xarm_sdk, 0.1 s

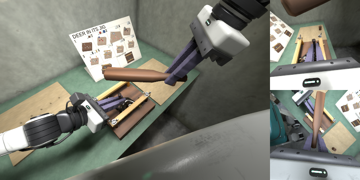R 322 -190 316, 15 33 -93, 91 -42 0, 22. L 385 -38 162, 41 -77 -49, -88 -47 0, 9. Base. Head -18 53. Camera 140 -22 549, 57 -18 -80, -30 -95 0
right.set_servo_cartesian([322.3, -190.1, 315.6, 179.9, -21.1, 65.1])
right.set_gripper_position(149)
left.set_servo_cartesian([384.7, -38.0, 162.0, 179.9, -60.4, -61.9])
left.set_gripper_position(61)
base.move(0.0, 0.0, 0.0)
head.move(-17.7, 53.2)

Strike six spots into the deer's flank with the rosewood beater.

right.set_servo_cartesian([350.2, -219.9, 311.6, 179.9, -21.1, 60.6])
right.set_gripper_position(1)
left.set_servo_cartesian([388.6, -45.6, 187.0, 180.2, -60.3, -62.2])
left.set_gripper_position(0)
base.move(0.1, 0.0, 0.0)
